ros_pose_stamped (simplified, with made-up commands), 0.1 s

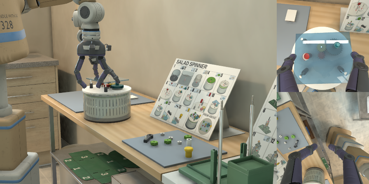R 441 -221 252, -3 0 -100, -98 -18 3, 30, tips 0 -23 146, 0 23 147. L 419 271 180, 34 31 -89, 68 -74 0, 126, tips 0 84 140, 0 -82 141. Base. Camera 695 -1527 500, -7 98 -21, 100 7 -1
right_pose: {position: {x: 0.4405, y: -0.2209, z: 0.2518}, orientation: {x: 0.768, y: -0.641, z: -0.011, w: 0.009}}
right_gripper: {position: 0.0298}
right_thumb: {thumb_x: 0.0000, thumb_y: -0.0232, thumb_z: 0.1459}
right_index: {index_x: 0.0000, index_y: 0.0232, index_z: 0.1471}
left_pose: {position: {x: 0.4192, y: 0.2713, z: 0.1801}, orientation: {x: -0.906, y: -0.353, z: -0.219, w: 0.084}}
left_gripper: {position: 0.1261}
left_thumb: {thumb_x: 0.0000, thumb_y: 0.0840, thumb_z: 0.1401}
left_index: {index_x: 0.0000, index_y: -0.0817, index_z: 0.1414}
base: {forward: 0.0000, left: 0.0000, turn_left: 0.000}

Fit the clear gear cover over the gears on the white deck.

right_gripper: {position: 0.0296}
right_thumb: {thumb_x: 0.0000, thumb_y: -0.0231, thumb_z: 0.1459}
right_index: {index_x: 0.0000, index_y: 0.0237, index_z: 0.1470}
left_pose: {position: {x: 0.4197, y: 0.2724, z: 0.1762}, orientation: {x: -0.907, y: -0.350, z: -0.219, w: 0.084}}
left_thumb: {thumb_x: 0.0000, thumb_y: 0.0614, thumb_z: 0.1480}
left_index: {index_x: 0.0000, index_y: -0.0475, index_z: 0.1505}
